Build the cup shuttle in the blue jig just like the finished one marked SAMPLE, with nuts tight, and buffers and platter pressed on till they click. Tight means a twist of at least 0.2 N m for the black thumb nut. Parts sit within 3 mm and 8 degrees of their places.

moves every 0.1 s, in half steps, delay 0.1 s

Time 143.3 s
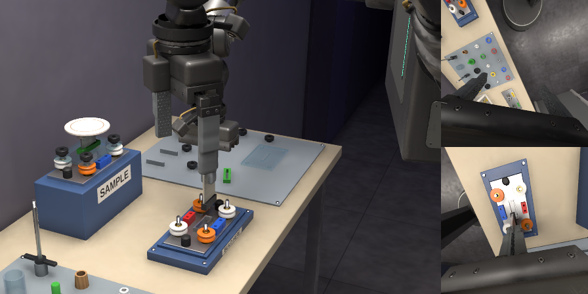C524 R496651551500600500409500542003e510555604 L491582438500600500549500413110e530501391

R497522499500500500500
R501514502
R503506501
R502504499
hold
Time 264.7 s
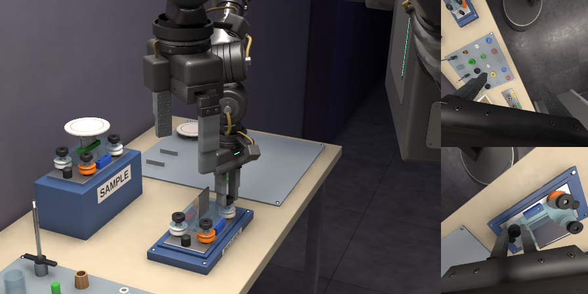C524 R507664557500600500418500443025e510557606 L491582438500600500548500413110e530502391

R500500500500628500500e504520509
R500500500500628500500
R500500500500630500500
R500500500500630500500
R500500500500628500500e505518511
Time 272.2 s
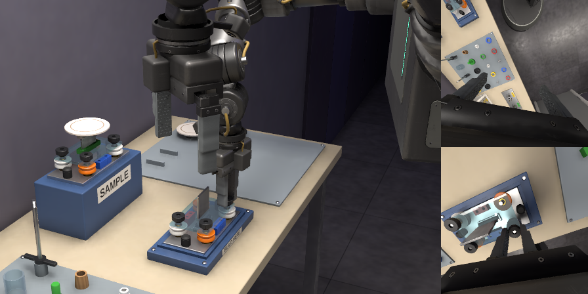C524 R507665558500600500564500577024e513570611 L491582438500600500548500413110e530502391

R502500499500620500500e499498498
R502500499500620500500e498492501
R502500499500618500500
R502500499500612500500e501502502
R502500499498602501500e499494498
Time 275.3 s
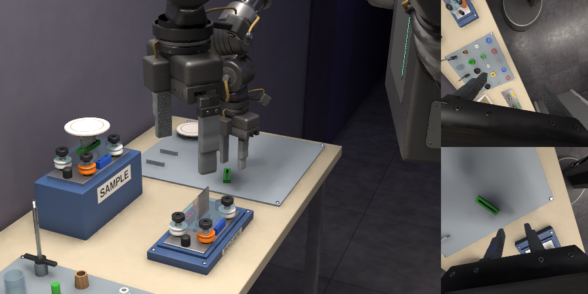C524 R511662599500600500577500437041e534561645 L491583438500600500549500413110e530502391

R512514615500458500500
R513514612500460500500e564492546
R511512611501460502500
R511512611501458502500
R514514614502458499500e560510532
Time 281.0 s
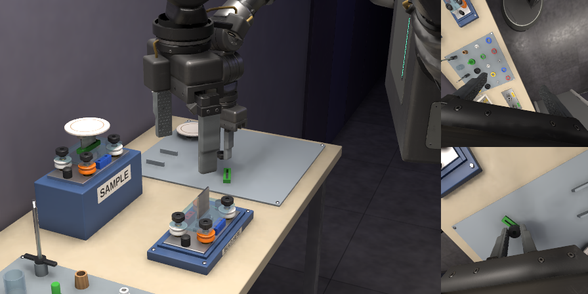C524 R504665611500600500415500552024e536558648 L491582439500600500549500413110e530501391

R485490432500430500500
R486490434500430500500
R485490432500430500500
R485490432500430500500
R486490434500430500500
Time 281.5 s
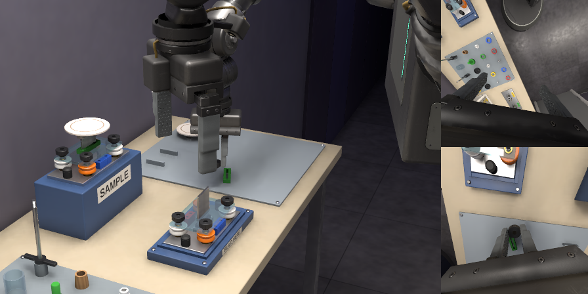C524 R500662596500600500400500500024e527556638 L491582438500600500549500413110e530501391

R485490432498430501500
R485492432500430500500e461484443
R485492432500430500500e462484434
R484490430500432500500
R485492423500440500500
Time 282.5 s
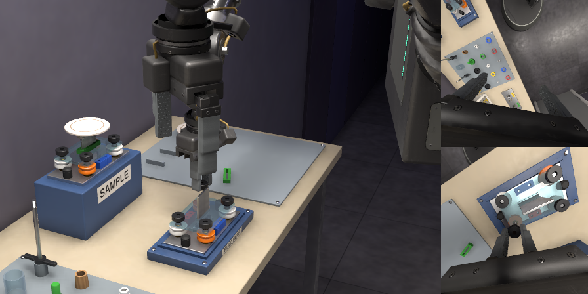C524 R493660563500600501439500421024e511552608 L491582438500600500549500413110e530501391

R501506502
hold
R500502500
hold
hold
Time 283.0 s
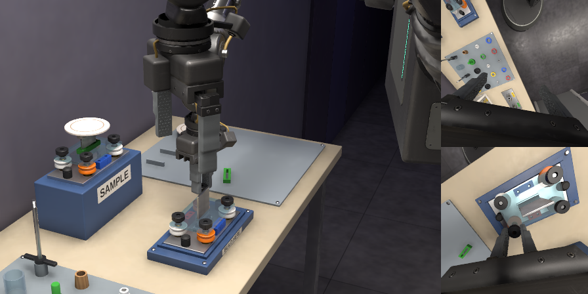C524 R493661564500600500439500421024e511553608 L491582438500600500548500413110e530501391

hold
hold
hold
R500502500
R499504498
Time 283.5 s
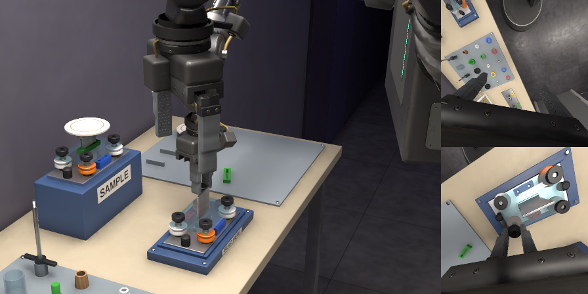C524 R493661564500600500439500421024e511553608 L491582438500600500549500413110e530501391

R499506498
R500508500
R501508502
R501508502
R500510500
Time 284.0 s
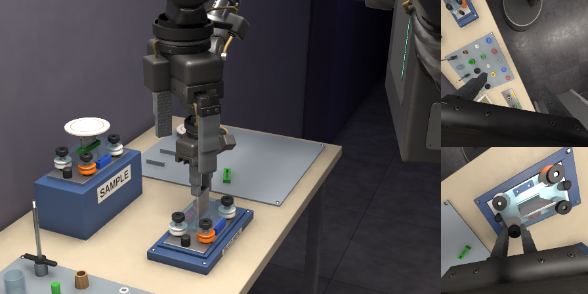C524 R493663564500600500439500421024e511555608 L491582438500600500548500413110e530501391

R500508500
hold
hold
R500500500500538500500
R500500500500576500500
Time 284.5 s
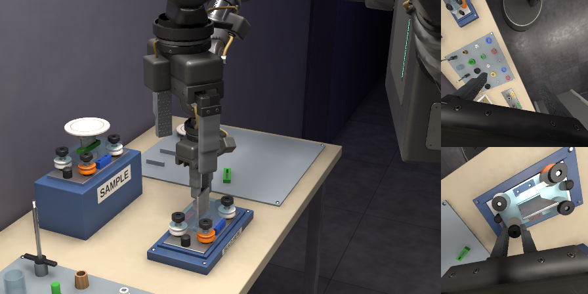C524 R493664564500600500437500422024e511555608 L491582438500600500548500413110e530501391

R500500500498606501500
R500500500500620500500
R500500500500628500500
R500500500500630500500e508526512
R500500500500628500500
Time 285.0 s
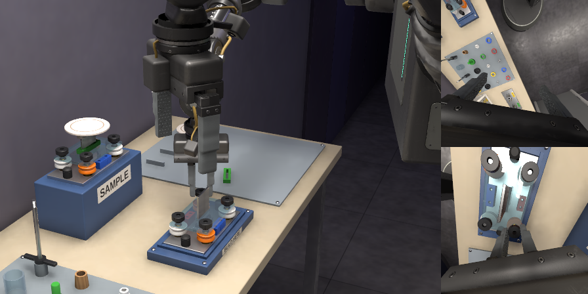C524 R493664564500600500400500508024e512561611 L491582438500600500549500413110e530501391

R500500500500628500500
R500500500500628500500
R501500502500628500500e504520509
R501500502500628500500
R501500502500628500500e506518508
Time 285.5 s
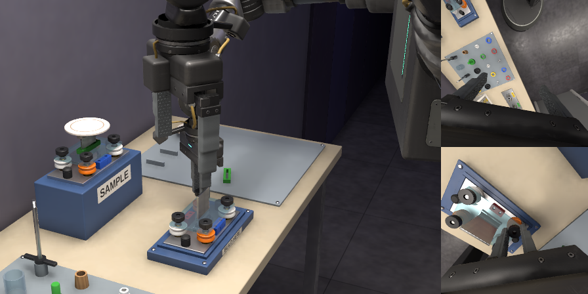C524 R493664564500600500474500596024e514569614 L491583438500600500549500413110e530502391

R501500502500630500500e504506505
R501500502500630500500
R501500502500628500500e501500502
R503500501500628500500e501500502
R502500499500628500500e497492497
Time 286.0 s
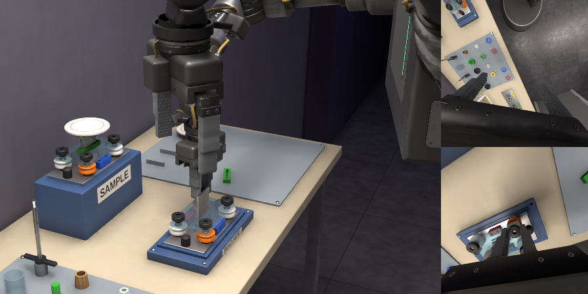C524 R493664564500600500568500574024e515570615 L491582438500600500549500413110e530501391

R502500499500630500500e500498500
R502500499500630500500e500502500
R502500499500628500500e500498500
R502500499500628500500
R502500499500628500500e500498500
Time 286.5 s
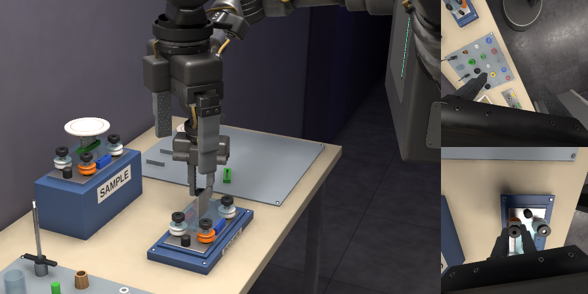C524 R493664564500600500592500461024e514570614 L491582438500600500548500413110e530501391

R502500499500618500500e500498500
R502500499500598500500
R502500499500560500500
hold
R500500500500506500500
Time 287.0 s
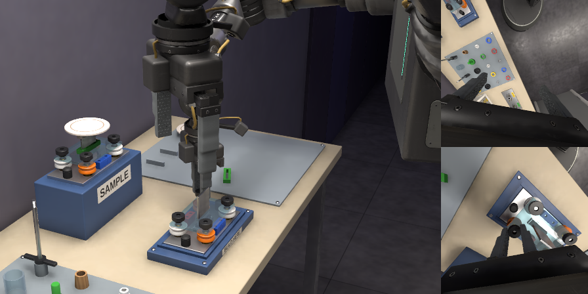C524 R493664564500600500546500411024e515571615 L491582438500600500548500413110e530501391

hold
R500500500500500500500
R500500500500500500510
R500500500500500500507
hold
hold
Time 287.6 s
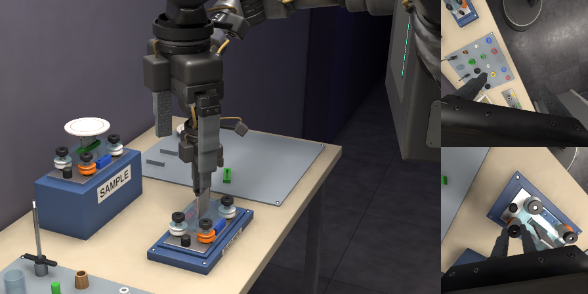C524 R493664564500600500545500411034e515571615 L491582438500600500548500413110e530501391

R500500500500480500500e497490499
R500500500500444500500
R500500500500408500500
R500498500500386500500e496476495
R500500500500374500500
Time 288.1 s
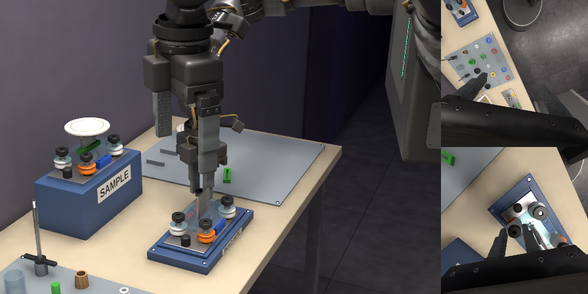C524 R493664564500600500579500439031e514568614 L491582438500600500549500413110e530501391

R500498500500370500500e491468489
R503500501500370500500
R501498502500370500500
R500498500500372500500e495470489
R500500500500372500500
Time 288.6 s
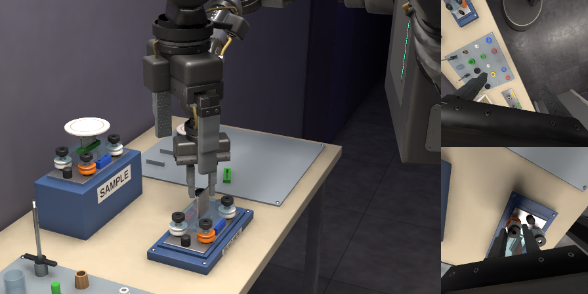C524 R493664564500600500590500544031e512561611 L491582438500600500549500413110e531501391

R500500500498370501500
R500500500500370500500
R500498500500372500500e496486491
R500498500500370500500
R501500502500372500500e498500501
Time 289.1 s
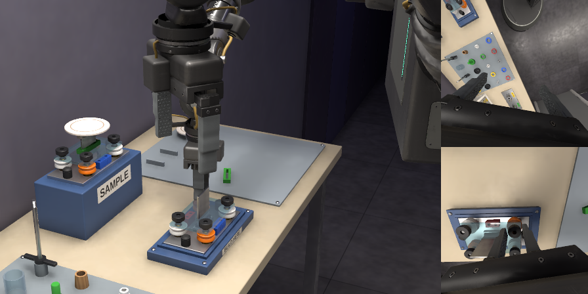C524 R493664564500600500500500600031e511556608 L491582438500600500548500413110e530501391

R500500500498372501500
R500500500498370501500e500502504
R498498501500372500500e499498498
R500500500500370500500e498506501
R500500500500370500500
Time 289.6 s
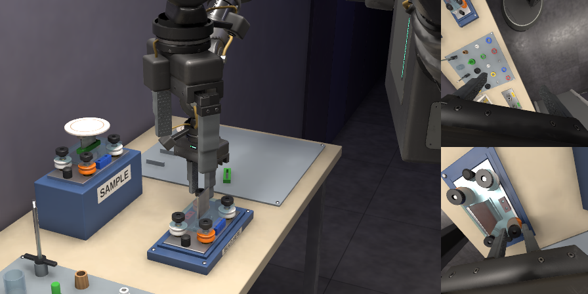C524 R493664564500600500415500553031e511556608 L491582438500600500548500413110e530501391

R500498500500372500500e502502504 Le498498501
R500500500500372500500
R500500500500378500500
R500500500500388500500
R502498499500418500483
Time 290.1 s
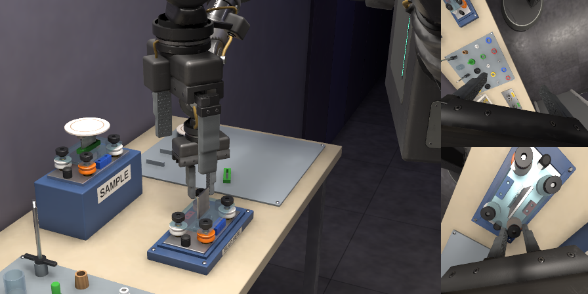C524 R493664564500600500414500448031e510555607 L491582438500600500548500413110e530501391

R502500499500458500500
hold
hold
hold
hold
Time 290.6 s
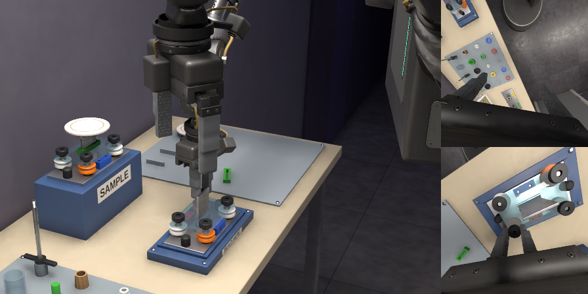C524 R493664563500600500439500421024e510553605 L491582438500600500548500413110e530501391

R500500500498520501500
R500500500498556501500
R500500500500592500500
R501500502500614500500
R501500502500624500500
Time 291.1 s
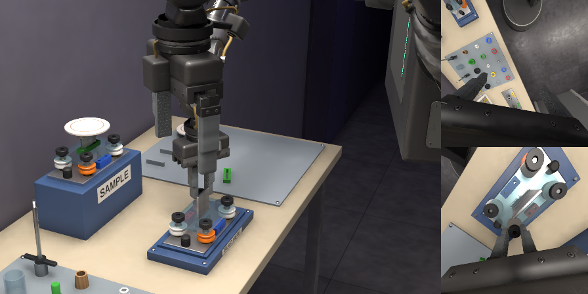C524 R493664563500600500407500464024e511556608 L491582438500600500549500413110e530501391

R501500502500628500500
R501500502500628500500e507524516
R501500502500628500500
R501500502500628500500
R501500502500628500500
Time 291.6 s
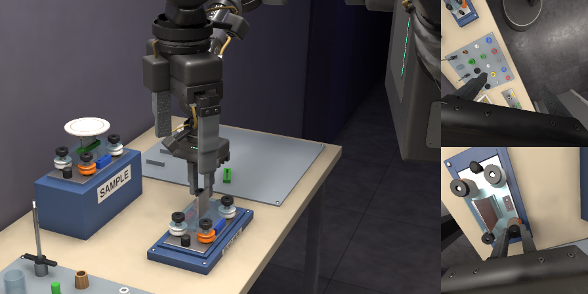C524 R493664563500600500420500560024e512562612 L491582438500600500549500413110e530501391

R501500502500628500500
R501500502502628499500e504520505
R503500501502628499500
R503500501500630500500
R503500501500628500500e503510501
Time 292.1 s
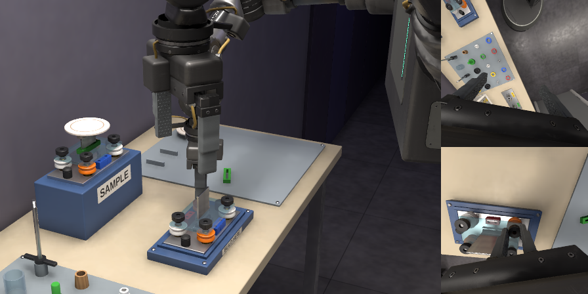C524 R493664564500600500530501596024e514570615 L491582438500600500549500413110e530501391

R503500501502628499500e498500496
R502500499499628498500e499498498
R502500499499630498500e499502498
R502500499499628498500e499500498
R502500499499628498500e497494497
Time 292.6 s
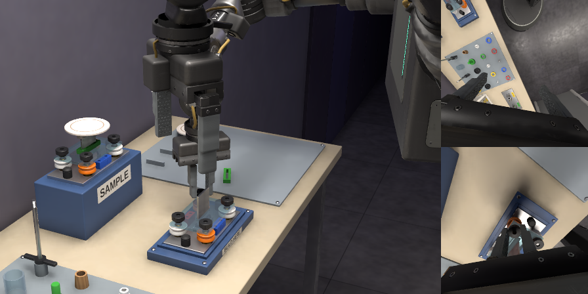C524 R493664564500600500597500526024e515570615 L491582438500600500548500413110e530501391

R502500499499628498500
R502500499499630498500e498500496
R502500499499624498500
R500500500499610498500e502506499
R500500500499580498500
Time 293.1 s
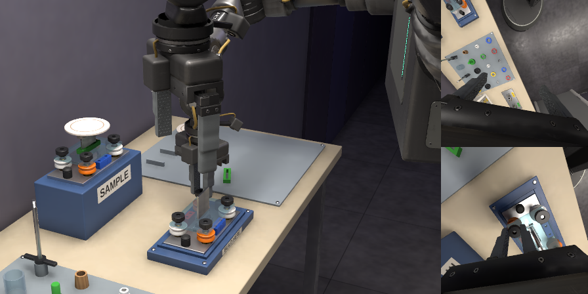C524 R493664564500600500568500426024e514570615 L491582438500600500548500413110e530501391

R500500500499540498500
hold
hold
R500500500500500500500
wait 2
R500500500500500500510
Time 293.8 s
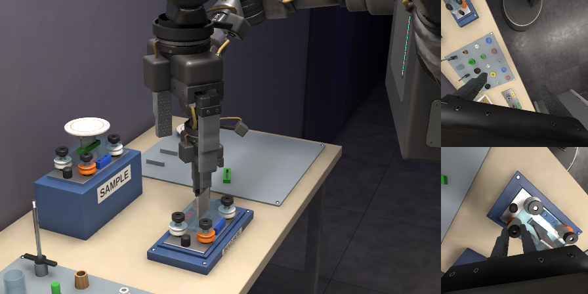C524 R493664564500600500546500411024e515571615 L491582438500600500548500413110e530501391

R500500500500500500508
hold
hold
R500500500500494500500
R502500499500462500500
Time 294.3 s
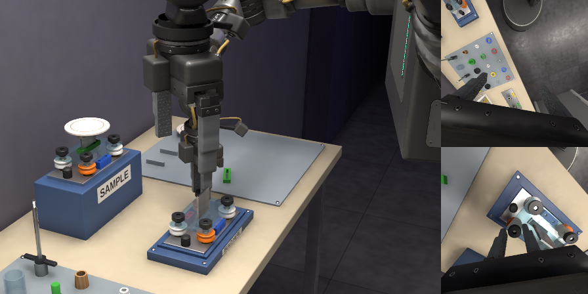C524 R493664564500600500546500411032e515571615 L491582438500600500549500413110e530501391

R502500499500426500500
R500500500500396500500e494476496
R500500500500382500500
R500498500500374500500
R500498500500372500500e495474494
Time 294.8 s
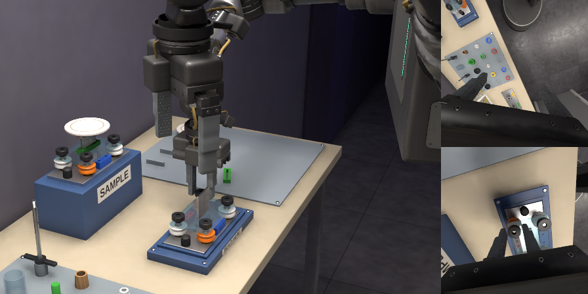C524 R493664564500600500595500468032e514568613 L491582438500600500549500413110e530501391

R501500502500372500500
R500500500500372500500e492470486
R500500500500372500500
R500498500500372500500
R500498500500372500500e494470487 Le498500501
